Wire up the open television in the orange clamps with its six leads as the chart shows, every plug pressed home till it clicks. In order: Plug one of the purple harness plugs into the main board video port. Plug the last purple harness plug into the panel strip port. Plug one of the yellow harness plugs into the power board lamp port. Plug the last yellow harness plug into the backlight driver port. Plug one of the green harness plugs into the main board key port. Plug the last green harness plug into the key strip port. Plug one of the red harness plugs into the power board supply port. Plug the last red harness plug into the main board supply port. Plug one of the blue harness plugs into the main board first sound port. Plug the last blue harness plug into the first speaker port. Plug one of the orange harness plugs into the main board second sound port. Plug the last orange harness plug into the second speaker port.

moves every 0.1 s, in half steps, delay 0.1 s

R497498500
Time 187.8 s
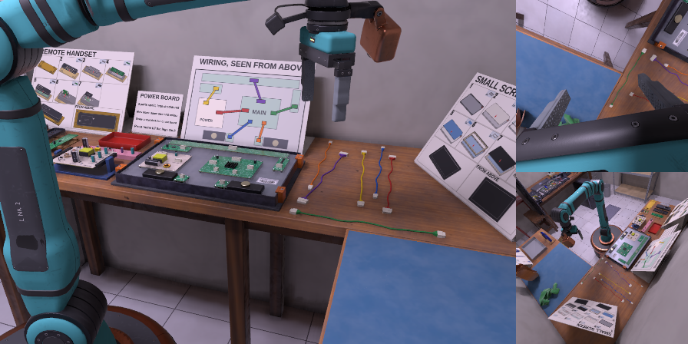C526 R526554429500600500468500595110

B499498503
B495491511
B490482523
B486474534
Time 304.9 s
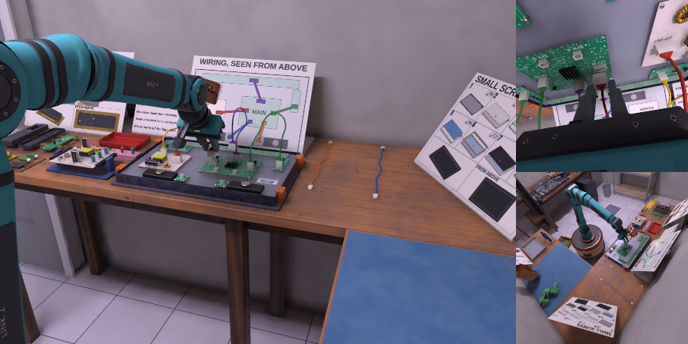C526 R466614528517583553405500530021

R506524523
R503520514
R501512504
R500508500
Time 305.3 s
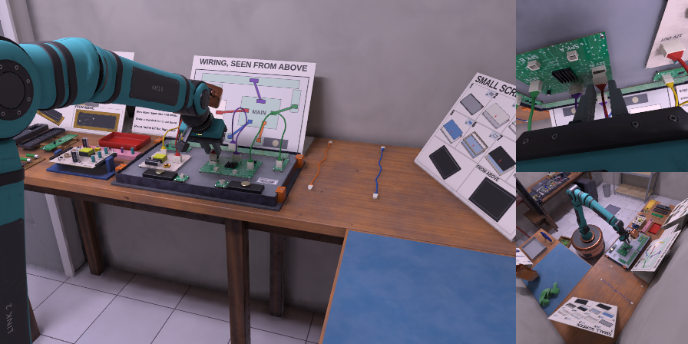C526 R466618531517583553405500530021

R501506501
R500504503
R501502504
R501502501500500500506
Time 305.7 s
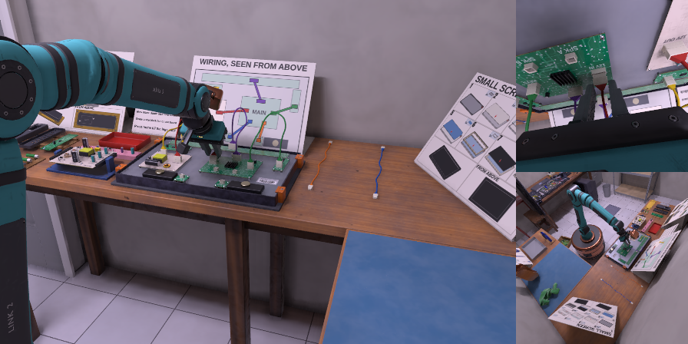C526 R467619532517583553405500530021

R500504497
R497504492
R496504484
R494502483
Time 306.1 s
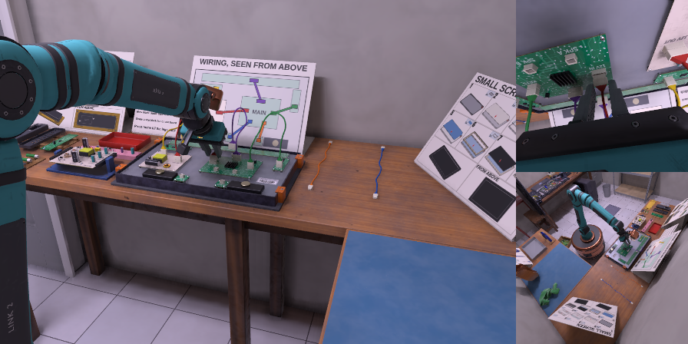C526 R466620531517583554405500530022

R496506487
R497508492
hold
hold
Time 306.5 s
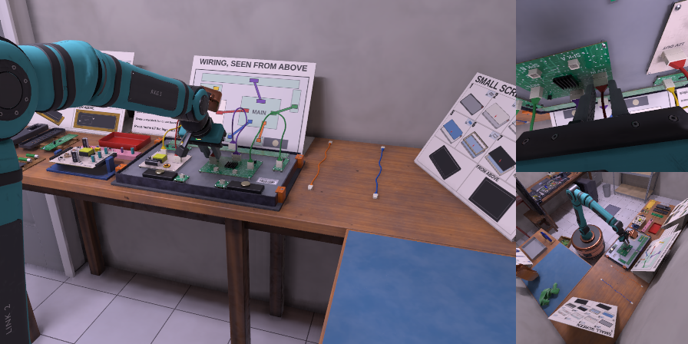C526 R466620530517582554405500530022

hold
R500510497497500500490
R500512497
R500512497
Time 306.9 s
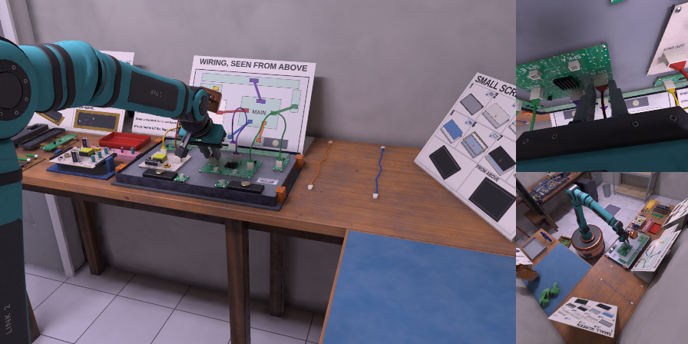C526 R466621530517583554405500530021

hold
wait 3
R500502497
R500496497
hold
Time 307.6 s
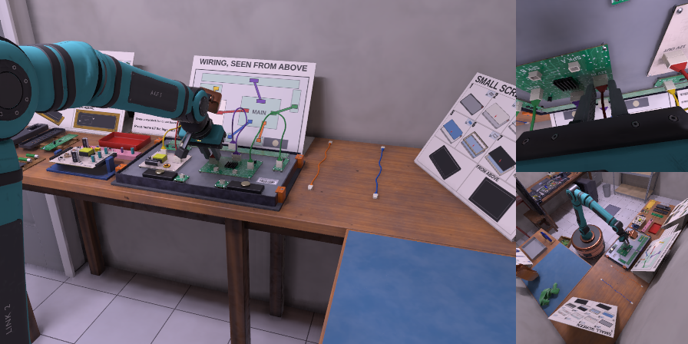C526 R466621530517583553405500530021

hold
R500496497500500500514
R500496497500500500507
hold
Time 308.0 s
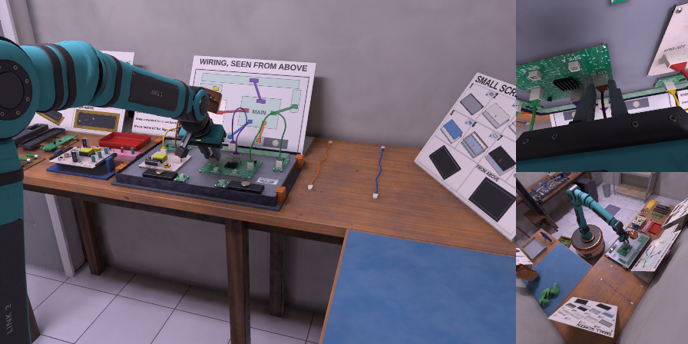C526 R466621530517583553405500530034

hold
R499496499
R499492493
R496486484
R490476467
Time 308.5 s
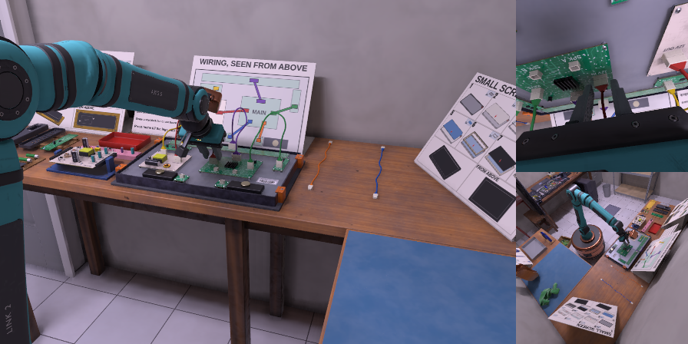C526 R466620529517583553405500530028

R484466450
R477452426
R477446407499500501500
R487444391496500501500
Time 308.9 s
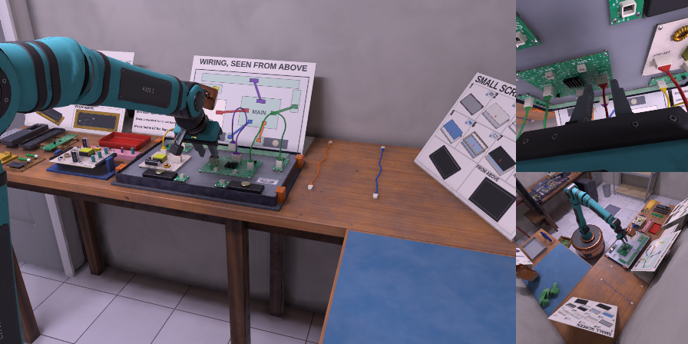C526 R463616522517583553405500530028

R507444385494500503500
R538448391493500501500
R568452401493500501500
R598460419493500501500
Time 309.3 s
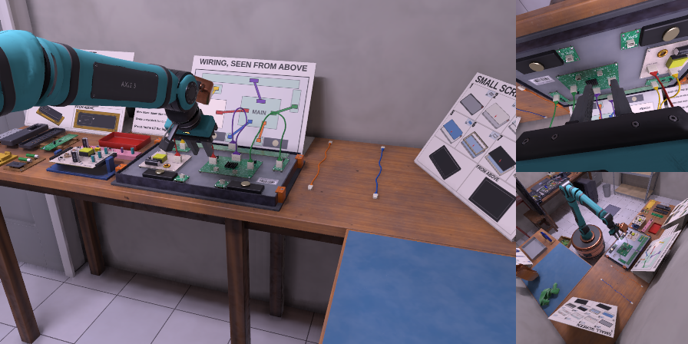C526 R464606502516585551405500530028

R619466438
R633474455496502501500
R641476469
R646478476
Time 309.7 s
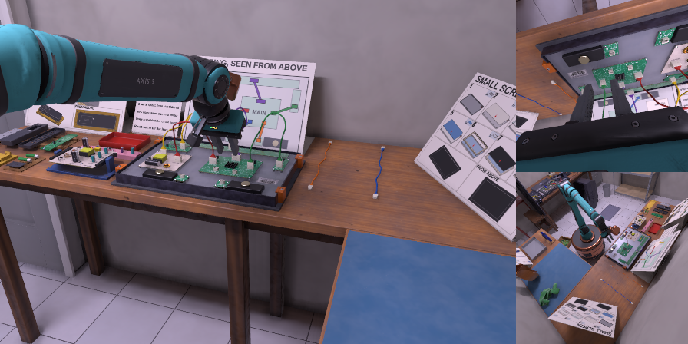C526 R486599489515586548405499530028

R646480485
R641484503
R637488524500500497500
R631494547
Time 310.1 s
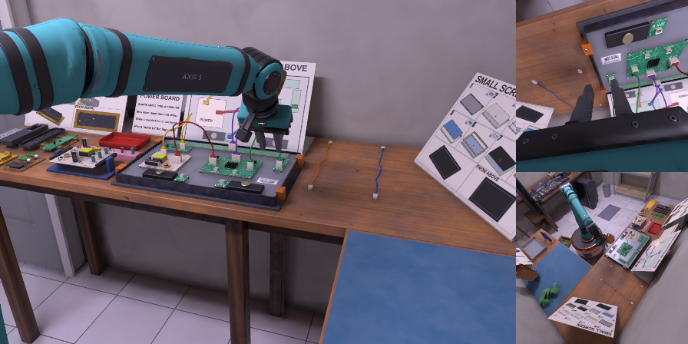C526 R509596487515587548405499530028

R627496565503500497500
R622498576
R622500582
R622500582
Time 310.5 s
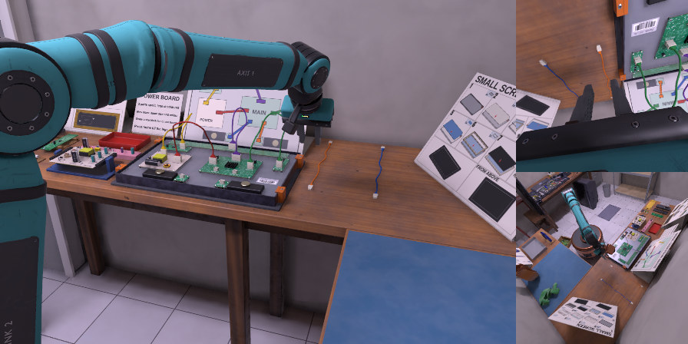C526 R533595497515586548405500530028

R620500584503500497500
R619500582
R619500582504500499500
R616504585504500499500
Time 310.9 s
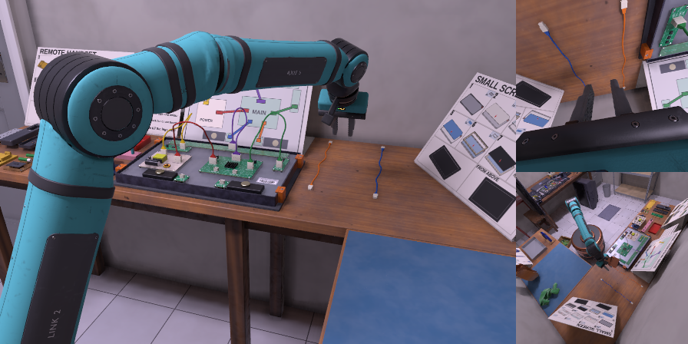C526 R558596514515586549405500530028

R612510589
R600520598506500497500
R590530602507498496500
R579542608510498496500
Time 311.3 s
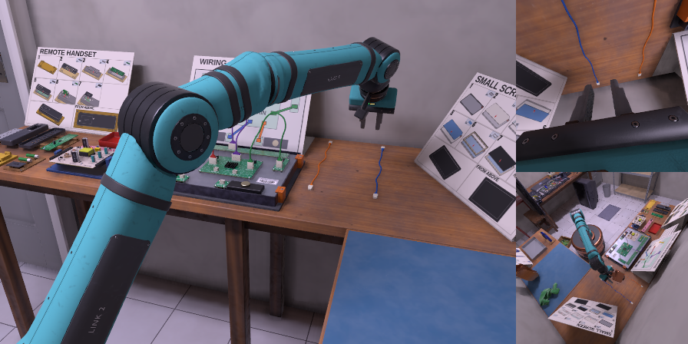C526 R578599531515585551405500530028

R569548609513498496500
R558556606514500494500
R547558598514500494500
R531556585517500494500
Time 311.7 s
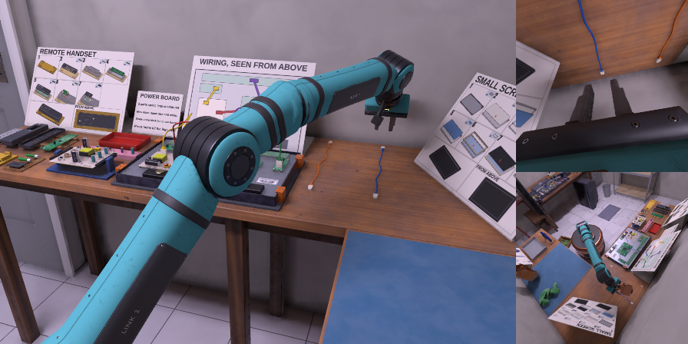C526 R591609550517581556404500529028

R521550569516500496500
R513538550513500496500
R507524530508500497500
R503512514
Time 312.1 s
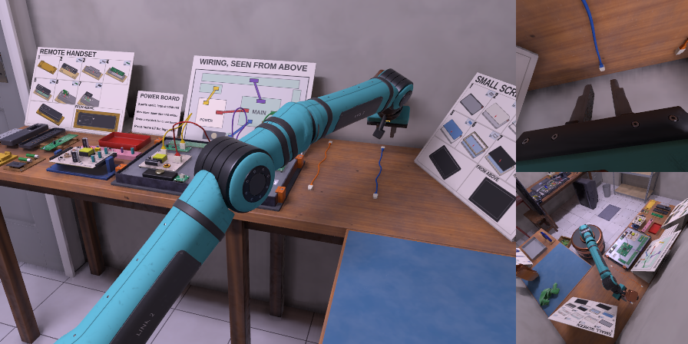C526 R596618562519576563404500529028

hold
R497496500501500499500
hold
hold
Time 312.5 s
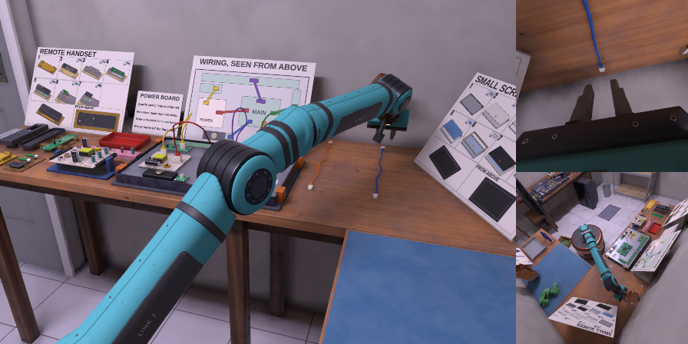C526 R596619563519575564404500529028

R499508507504500499488
R501520516508500497500
R506538528513500496500
R507546535516500496500
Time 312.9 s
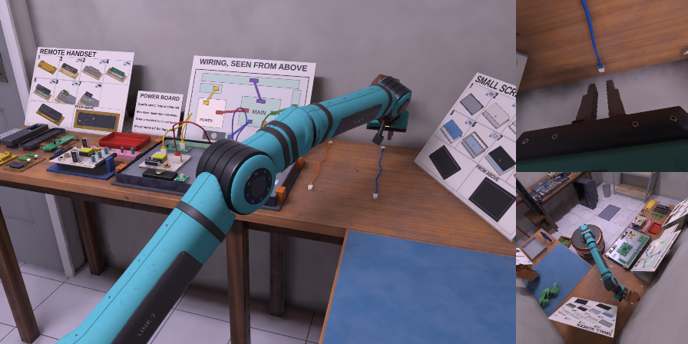C526 R596621564520573566404500529016

R507548533513500496500
R504540527508500497500
R501526518
R501514513
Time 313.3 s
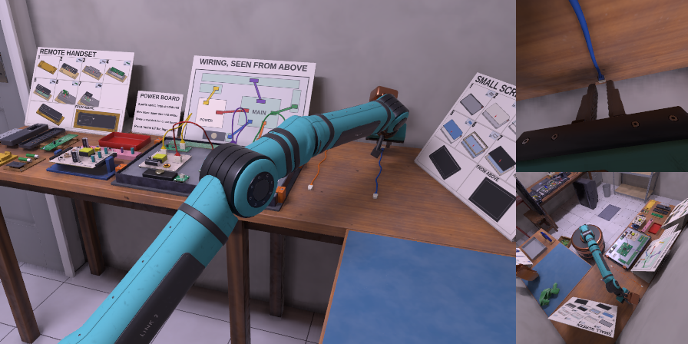C526 R598630571521567571404500529016

hold
hold
hold
hold
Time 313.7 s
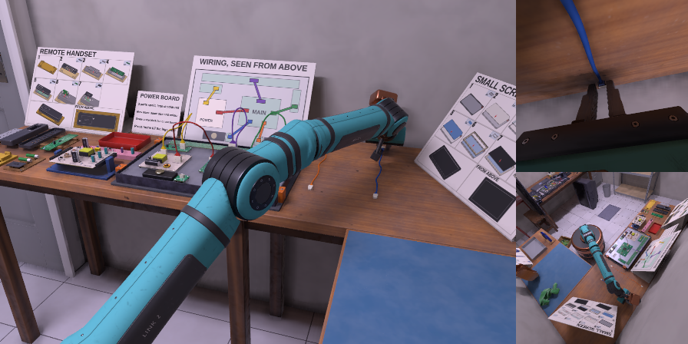C526 R599632572521567571404500529016

hold
R496496501
R493496501
R493496501
hold
R497496500
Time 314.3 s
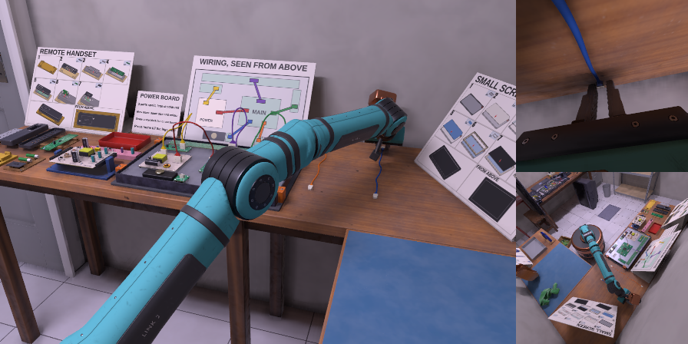C526 R598632572521567571404500529016

hold
hold
R499496499
R500496497
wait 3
R499496499500500500484
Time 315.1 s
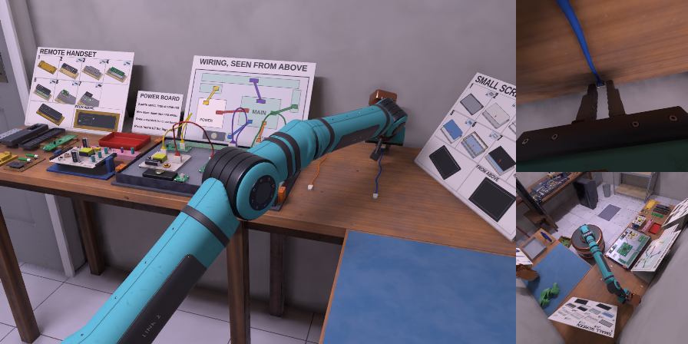C526 R598632572521567571404500529016

hold
hold
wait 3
R497494497
R496480496499500501500
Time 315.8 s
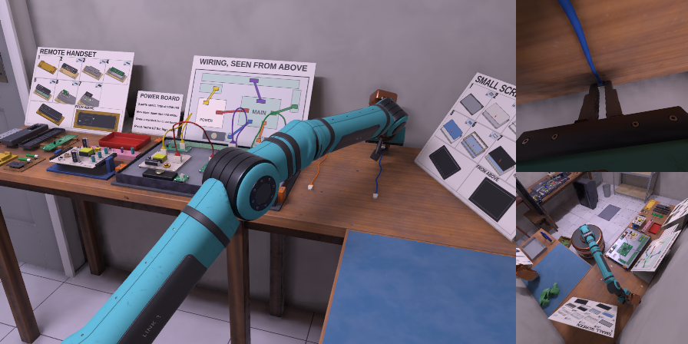C526 R598632572521567571404500529011

R494458492496500501500
R493426484493500501500
R492404480490500501500
R492408480
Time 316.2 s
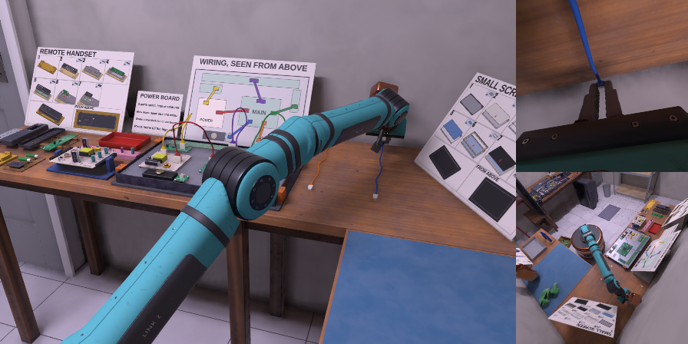C526 R598624571521569569404500529011

R494432486493500501500
R497464492
R497484497
hold
